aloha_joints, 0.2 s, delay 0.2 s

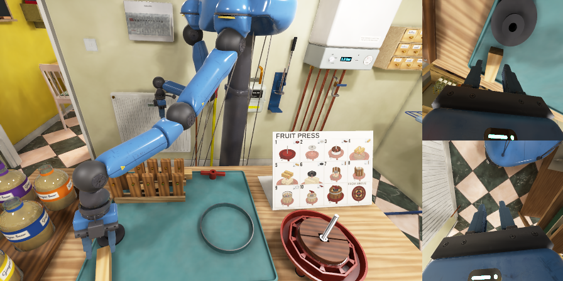R joints 14 -22 133 0 -111 -14, 284 -267 39, 0 0 -100, 0 100 0, 30. L joints 31 50 40 -7 -77 60, 636 580 67, 12 20 -97, -99 1 -12, 45. Torso joints 669. Base. Camera 508 967 617, -37 -76 -53, -91 41 5
[0.543, 0.866, 0.690, -0.115, -1.344, 1.045, 0.48, 0.247, -0.377, 2.318, 0.000, -1.942, -0.246, 0.32, 0.669, 0.000, 0.000, 0.000]

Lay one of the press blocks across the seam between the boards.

[0.543, 0.909, 0.522, -0.119, -1.221, 1.060, 0.48, 0.247, -0.377, 2.318, 0.000, -1.942, -0.247, 0.32, 0.669, 0.000, 0.000, 0.000]
